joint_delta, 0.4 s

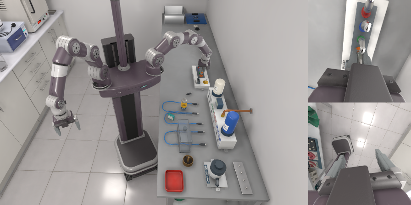R joints 44 15 24 104 0 38 -44, 317 -436 281, 0 0 -100, 0 -100 0, 94. L joints 100 57 32 51 -17 35 68, -68 695 97, -18 8 -98, 42 91 0, 19. Torso joints 878. Base. Camera 1148 -258 1197, -65 26 -71, 38 92 -1

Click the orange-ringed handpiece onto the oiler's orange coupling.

L500520498488496493504481 B500500500
